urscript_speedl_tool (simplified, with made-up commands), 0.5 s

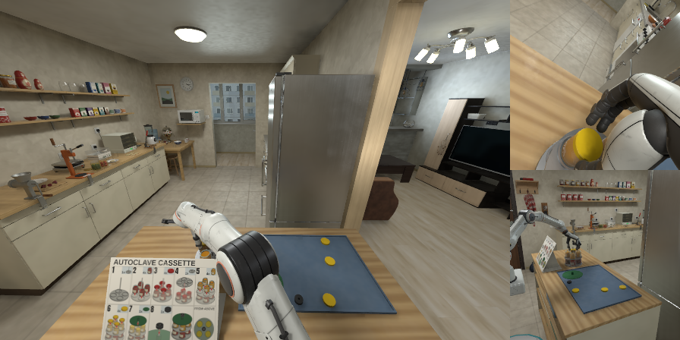R -267 662 688, 1 100 1, 11 -1 99, 57, tips 21 26 177, 34 104 178, 9 104 178, -14 58 86, -31 57 77. Base. Camera 819, 0 37 93, 100 0 0

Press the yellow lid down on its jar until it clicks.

speedl(in_tool([-0.001, 0.000, -0.028, 0.02, 0.01, 0.00]), a=5)
rq_move(160)
set_thumb([0.001, 0.010, 0.000])
set_index([0.000, -0.009, 0.000])
set_middle([0.000, -0.006, 0.000])
set_ring([0.001, -0.001, 0.009])
set_little([-0.001, -0.002, 0.010])
set_base([0.000, 0.000, 0.000])
